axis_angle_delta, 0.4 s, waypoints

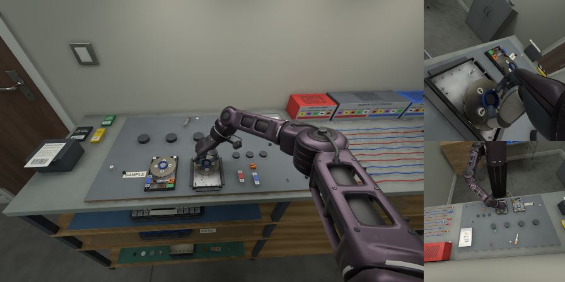R 553 -3 874, 0 -1 -100, -18 98 -1, 17, tips 13 18 91, 14 58 91, 5 37 59, -8 34 53, -18 33 48. Base. Camera 135 -6 1369, 73 -3 -68, -5 -100 0

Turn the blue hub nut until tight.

position: -0.1 0.0 -0.1; rotation: 0.01 -0.01 -1.00 37.2; gripper: 0.3; thumb: 0.1 0.8 -0.3; index: 0.1 -0.6 -0.2; middle: 0.0 0.0 -0.1; ring: 0.0 0.0 -0.1; little: 0.0 0.0 -0.1
base: 0.0 -0.1 0.0
